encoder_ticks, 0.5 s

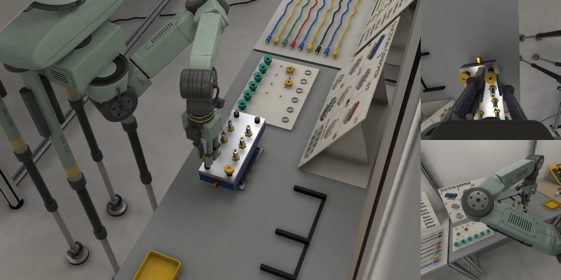R joints -67 114 64 127 55 94 -153, 550 -32 986, 0 -1 -100, -100 5 0, 23. Torso joints 605. Base. Camera 1073 -720 2029, -39 53 -75, 85 52 -8
1282,3349,2779,3487,2676,3116,305,23,605,0,0,2048

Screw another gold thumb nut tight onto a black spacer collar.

1279,3342,2794,3507,2691,3100,299,9,605,0,0,2048
